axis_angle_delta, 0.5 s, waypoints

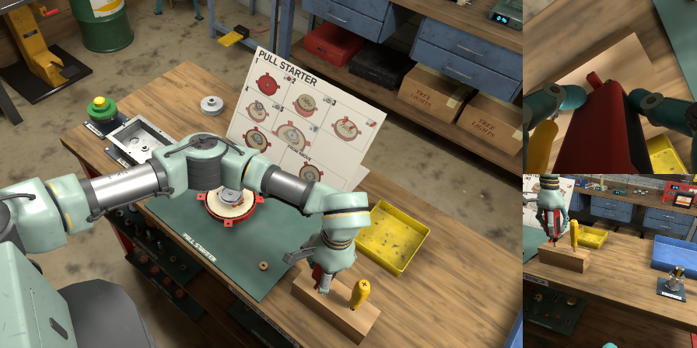R 314 -411 311, 79 60 -12, 52 -76 -38, 142, tips 0 -82 147, 71 41 147, -71 41 147. L 567 33 138, 0 0 -100, -36 93 0, 42, tips 0 25 146, 26 -15 146, -28 -16 147. Base. Camera 251 -227 950, 31 54 -78, 88 -47 3

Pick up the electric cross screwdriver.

right position: 0.0 0.0 0.0; rotation: -1.00 0.07 -0.05 0.1
left position: -0.1 0.0 2.1; rotation: -0.10 -0.54 0.84 0.1; gripper: 2.4; thumb: 0.0 -2.4 -1.2; index: -3.2 1.8 -1.8; middle: 3.3 1.9 -1.9
base: 0.0 0.0 0.0
